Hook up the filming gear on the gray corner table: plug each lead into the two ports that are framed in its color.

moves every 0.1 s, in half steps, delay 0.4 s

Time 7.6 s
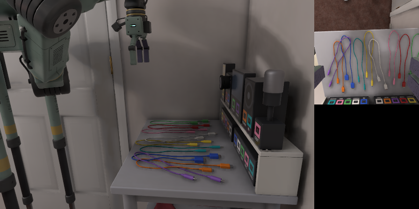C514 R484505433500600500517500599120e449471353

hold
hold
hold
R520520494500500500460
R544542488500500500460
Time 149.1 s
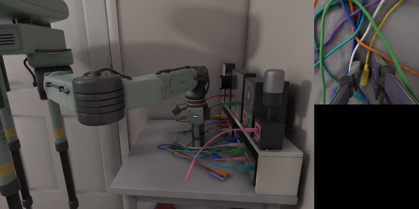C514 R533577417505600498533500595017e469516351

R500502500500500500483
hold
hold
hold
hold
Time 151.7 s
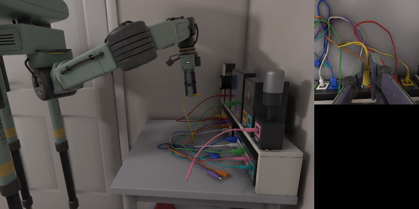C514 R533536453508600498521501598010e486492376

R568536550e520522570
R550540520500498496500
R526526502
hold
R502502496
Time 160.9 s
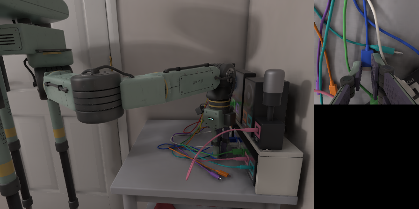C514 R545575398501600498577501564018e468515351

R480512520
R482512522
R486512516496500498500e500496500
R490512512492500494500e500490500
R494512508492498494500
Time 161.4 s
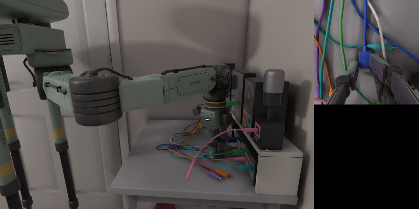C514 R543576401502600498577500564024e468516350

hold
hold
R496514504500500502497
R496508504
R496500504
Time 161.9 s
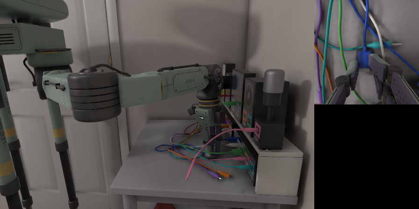C514 R541576403507600493577499564025e467514350

R488496512
R472496526
R470504528
R482514516
R494514504
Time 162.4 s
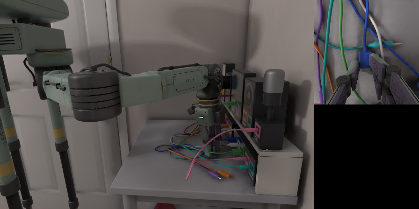C514 R541575404506600493577500564023e467514350

R502500498
hold
hold
hold
hold
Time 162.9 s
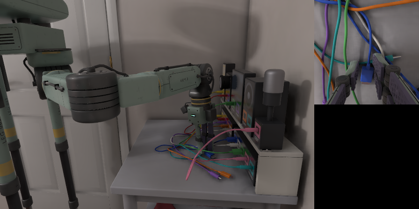C514 R536575408507600493577499564025e467514349

R510500492506516504503
R518500484510530508500
R518502480508524506500
R514504480
R508510488
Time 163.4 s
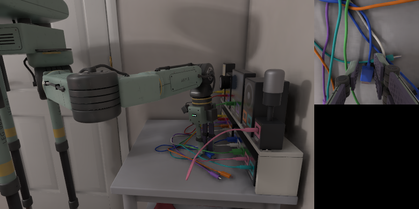C514 R536575408505600494578500563025e467514350

R502516496
R498516502
R494516506
R490516512
R486516516
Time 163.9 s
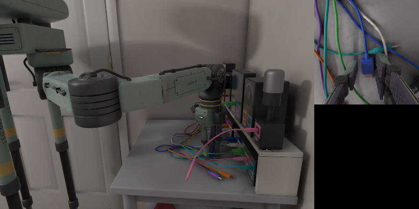C514 R540576403502600498586499552028e467517350

R486518518e508498506
R488520516
R492518508490500500500
R494518504486500496500
hold
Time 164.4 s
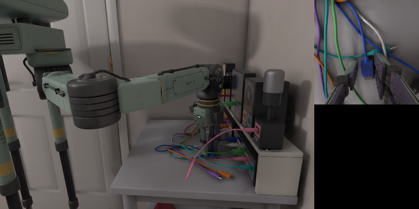C514 R539575405503600499586498551028e467517349

hold
R496518496
hold
R496516496
R496510496494500506500
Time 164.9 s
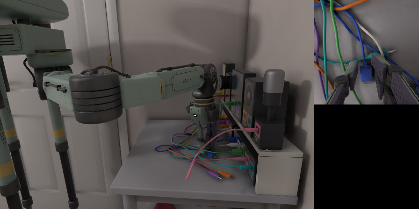C514 R538576408506600494586497551027e468515350

R498504494492498508500
R502504488498490508500
R508504482504484508500
R512508478504488506500
R512510482
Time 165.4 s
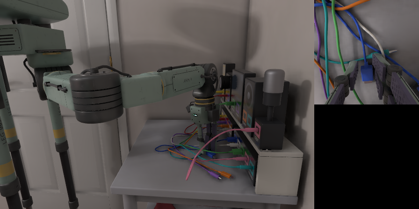C514 R538575408504600494586500551027e468515350

R506510488
hold
hold
hold
hold
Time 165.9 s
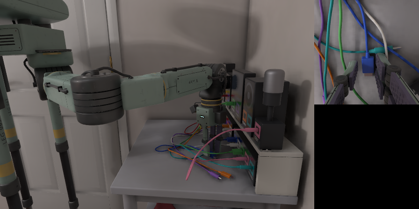C514 R540575403501600496582502558029e468516350

hold
R500502502
hold
hold
hold
R506492498504498500500
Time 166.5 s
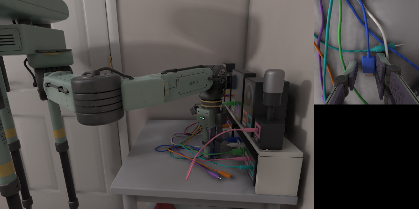C514 R540576403500600495581502558028e468516351

R512486494506496498500
R510494494
R504508498
R500516500
R498516502e500500500
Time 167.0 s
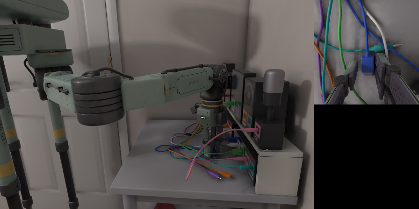C514 R541575403501600497581501559028e468516351

hold
hold
R500502500
hold
hold
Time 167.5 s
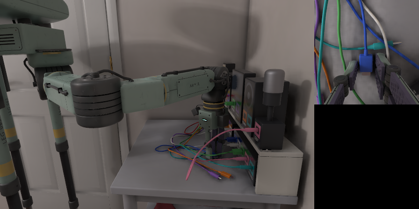C514 R542577402501600498580500560028e468517350

hold
R496500506
R492500510
R490500514
R490500514
R490500514
R492500510
R494500506494500496500
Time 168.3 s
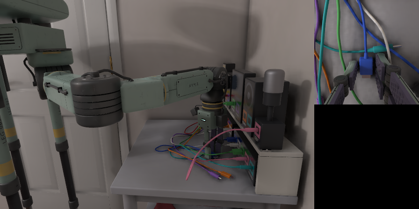C514 R541578404501600498580500560028e468517350

R498500504490500492500
hold
hold
R500502500
hold
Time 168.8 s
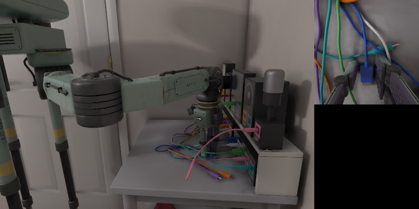C514 R539577406503600496580500559028e468517350

R500502500500500500472
hold
hold
hold
hold
hold
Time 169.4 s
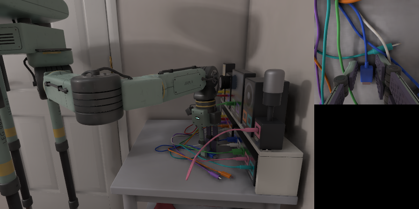C514 R539577407505600494580500560027e468516350

hold
hold
R498476498498498500500
R498450498496492498500
R500430494488476488500e492452496
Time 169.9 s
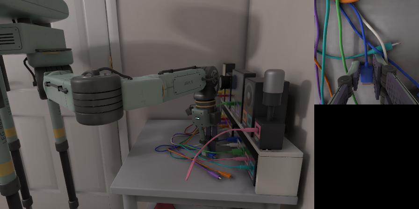C514 R539577407505600494580500560019e468516350

R502428490480460480500e482440492
R502432482478450476500
R502442474478448474500
R512458464482446468500
R524478460484448468500e432500460
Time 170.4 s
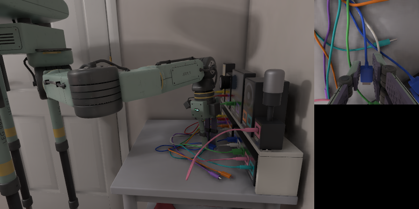C514 R538570406507599492577500564019e467510350

R544506470488452468500e446522468
R560526484492456472500e470540480
R562526492496472482500e496534494
R552512492500490492500
R530502496500498496500
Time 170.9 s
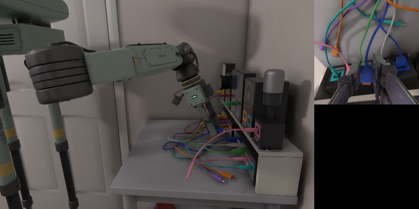C514 R541555399542589484535500594019e454503342

R510498498500500494500
R500498500500502492500
R498496500498502490500
R500494500498500486500
R500490500498500482500
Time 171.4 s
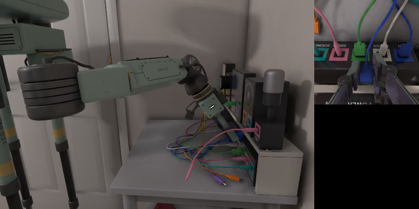C514 R554559396557582492514500599019e452509340

R498486500498500480500
R498480500496500480500
R498476500498500478500e484506490
R500476500498500478500
R502478500498500482500
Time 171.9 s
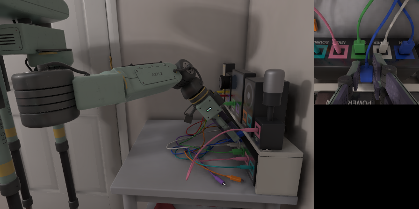C514 R554559395564577491515500599019e449512339

hold
R500484500
R496490500500500492500
R478490502
R456488506
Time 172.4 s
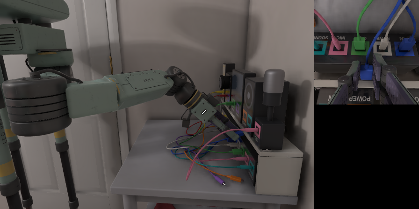C514 R554559396573568489514501599019e446515338

R436478510
R430472512
R432464522e474466494
R432460538e488458498
R454468562e532464512
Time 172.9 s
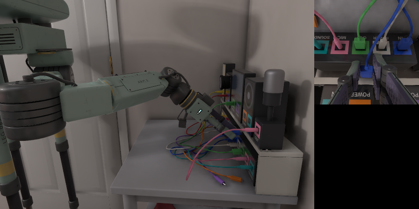C514 R550557396576564489514500599019e442516336

R480478582e574474526
R499484594e602476541
R507486598e608478551
R511488596500498502500e602478559
R511488596e598480569
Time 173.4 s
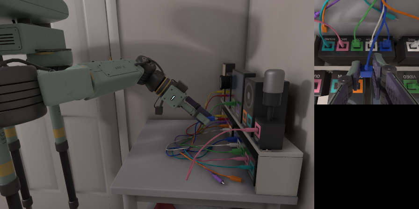C514 R533547405576564489514500599019e438509335

R511488594e590484571
R513488596e586484580
R524496588e574488578
R540506578e562498570
R562522548502498500500e540512550
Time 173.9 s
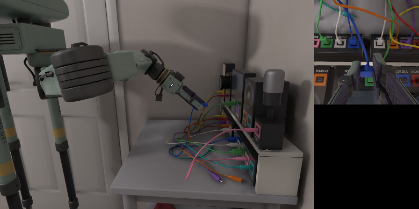C514 R534543431575565489514501599019e466503350

R576534516e520522524
R566534496
R544522494
R524512496
hold
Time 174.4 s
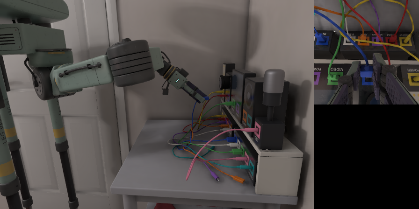C514 R544544452575565489514501599019e485501369

R500500498
hold
hold
hold
hold
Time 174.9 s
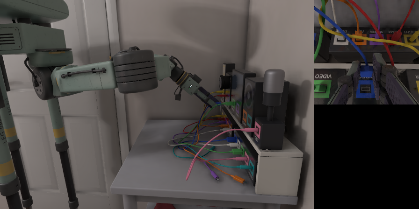C514 R554549451575565490513500599019e486506370

hold
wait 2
R502492500500500504500
R502482500500500508500
R502472500500498514500
R504468500502498518500e498478502
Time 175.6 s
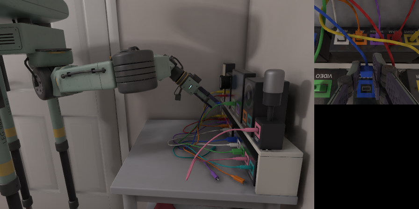C514 R554549451575565490513500599019e486506370

R510476498502498516500
R512484498502498510500
R508494500
hold
hold
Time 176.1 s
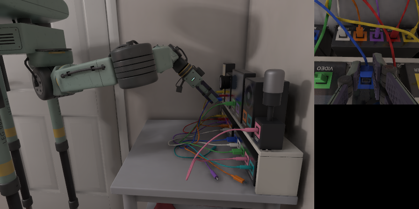C514 R555544451569572491512500599019e486502370

hold
R502500500
R506502498
R508502498498500502500
R510500498
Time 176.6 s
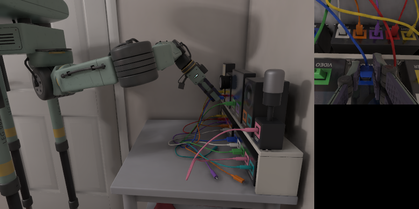C514 R557542451566575493511500599019e486502371

R510500498500500500500
R510500498
R510500498
R512498498
R514498498
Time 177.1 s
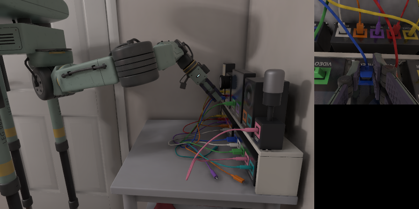C514 R558542450565576492511501599019e486502371

R516498498
R518498498
R520500496
R524500496
R526500496
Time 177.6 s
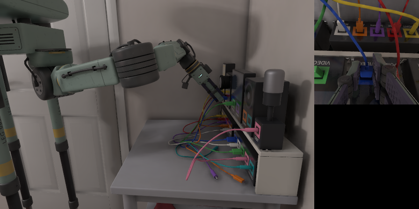C514 R560542450564576492511501599019e486502372

R502500500
R500500500502502500500
hold
hold
hold
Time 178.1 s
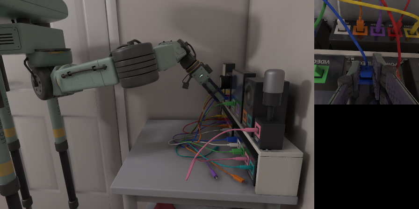C514 R561542450565576492510501599019e487503372

R502500500
R502498500500502500500
hold
R506496498
R508496498
R512496498
R516496498502502498500
R520496498
R524496496
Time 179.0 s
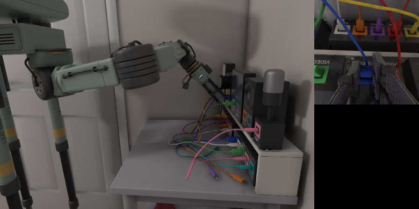C514 R561542450565576492511501599019e487503372

R528496496
R502500500500500500500
R502500500502502498500
hold
hold
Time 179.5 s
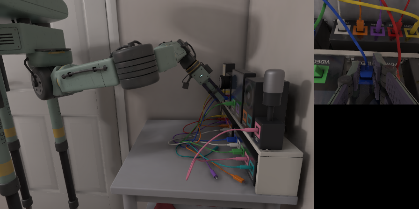C514 R561542450565576492510502599019e487503372

hold
hold
R502498498502500492500
R502498498502500486500
R500498500500500482500
R500498500500500478500
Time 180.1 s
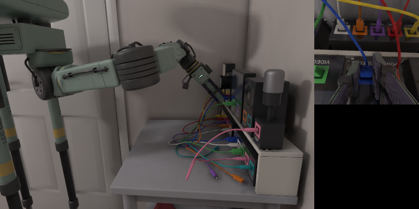C514 R561542450565575492511501599019e487504372

R500496500500500478500e494500492
R500496500500500480500
R500494500498500486500
R500494500
hold
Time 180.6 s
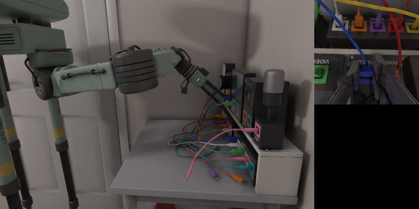C514 R561543450575566492511500599019e486505370

hold
R500492500
R500490500
R500488500
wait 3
R500492500
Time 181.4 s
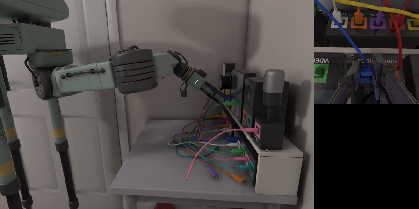C514 R560543450578562491511500599019e485505369

R502494500
R504494500
R508494498
R512494498
R516494498
R518496498
R518496498
R522496496
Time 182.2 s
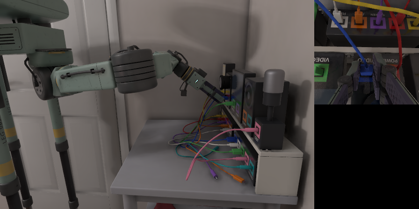C514 R560543450578562491511500599019e485505369

R526496496
R502502500500500498500
R500500500
hold
R502500498500500498500
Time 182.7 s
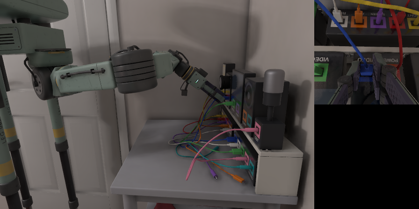C514 R561543450578562491511500599019e486505370

hold
hold
R500500500500500500500
hold
hold
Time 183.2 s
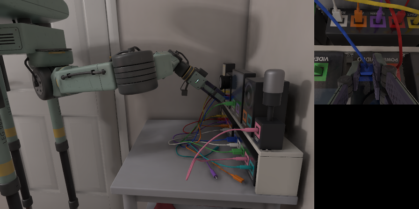C514 R561543450578562491511500599019e486506369

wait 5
R500500500500500500510
R500500500500500500508
hold
hold
R498500500
R480490502500500496500
R452476504
R420472508500508504500e500478504
